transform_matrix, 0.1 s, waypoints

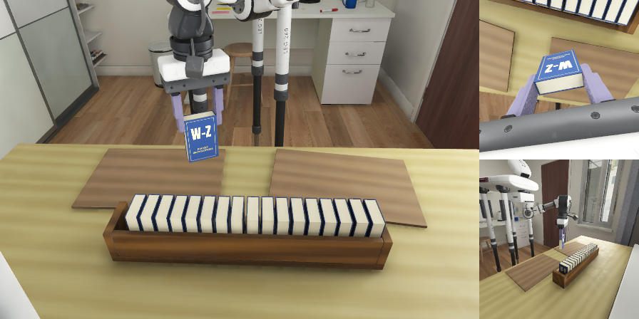R 679 -240 963, -1 -1 -100, 10 -99 1, 60. Base. Camera 1212 -307 1259, -78 21 -59, 27 96 -2
matrix: 0.995 0.103 -0.005 0.679 0.103 -0.995 -0.007 -0.240 -0.006 0.007 -1.000 0.963; gripper: 0.060
base: 0.000 0.000 0.000

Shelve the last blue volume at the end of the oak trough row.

matrix: 0.932 0.363 0.003 0.693 0.363 -0.932 -0.005 -0.278 0.001 0.005 -1.000 0.962; gripper: 0.053
